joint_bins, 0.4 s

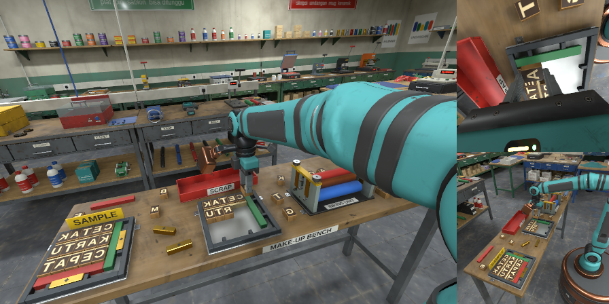R joints 9 -6 111 0 75 -90, 581 -81 90, 0 0 -100, -99 15 0, 41. Camera 71 209 498, 82 -37 -43, -43 -90 -5

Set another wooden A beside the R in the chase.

115 123 140 127 122 143 76
